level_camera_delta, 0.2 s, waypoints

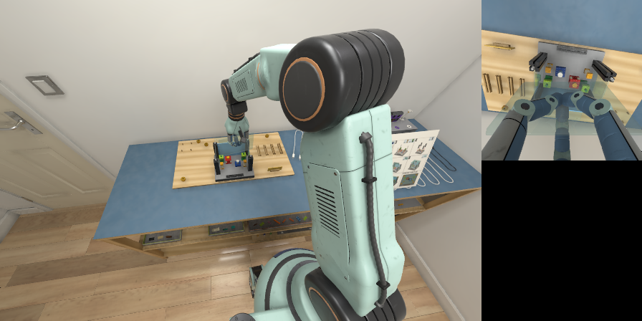R -15 517 486, 1 100 5, -97 -1 25, 0, tips 0 -5 146, 6 4 146, -9 6 146. Base. Head -7 53. Camera 764, 0 80 60, 100 0 0

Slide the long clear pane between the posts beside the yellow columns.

R482508486500515501509t500516491i482489486m521487486 B500500500
